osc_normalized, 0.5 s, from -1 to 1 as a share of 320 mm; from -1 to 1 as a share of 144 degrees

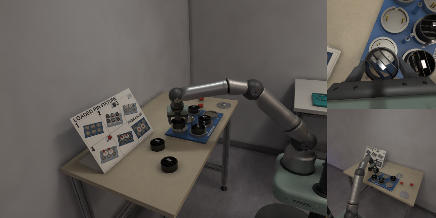R 659 158 92, 19 -39 -90, -90 -43 0, 79. Base. Camera 162 1132 699, 47 -77 -43, -87 -48 -8

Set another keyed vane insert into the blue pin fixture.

[0.032, -0.111, -0.062, 0.000, 0.002, -0.048, -0.26, 0.000, 0.000, 0.000]
